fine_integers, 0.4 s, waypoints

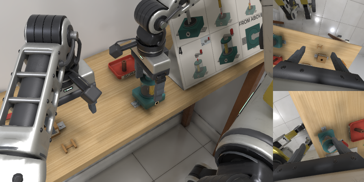R 356 20 105, 0 0 -100, 92 -38 0, 90. L 390 247 160, 0 0 -100, 26 96 0, 86. Base. Camera 70 429 606, 43 -54 -73, -77 -63 1
35556,2005,10453,26098,17478,-41,8998,39033,24712,16036,4172,31114,16,8610,0,0,0

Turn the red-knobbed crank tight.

33424,-3251,10419,26018,17590,12,9035,39058,24643,16057,4172,31120,22,8610,9,24,3
